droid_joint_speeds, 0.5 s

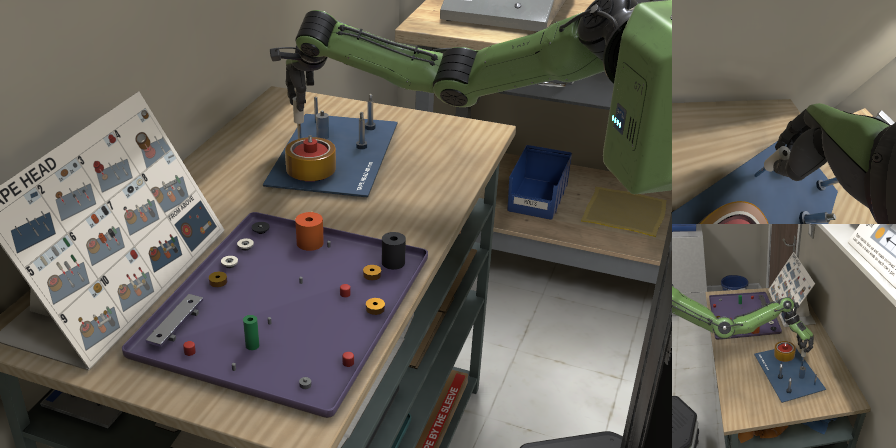R joints 40 46 61 -88 60, 523 -645 123, 2 -5 -100, 6 -100 5, 13, tips 15 32 124, 24 60 126, 6 60 125, -10 43 56. Torso joints 687. Base. Camera 741 1077 918, -14 -83 -54, -98 18 -2

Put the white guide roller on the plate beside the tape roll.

[-0.02, -0.01, -0.02, 0.04, 0.02, 1.00, 0.000, 0.000, 0.000, 0.000, 0.000, 0.000, 0.000, 0.000, 0.000, 0.000, 0.000, 0.000, 0.000, 0.000, 0.000, 0.000]
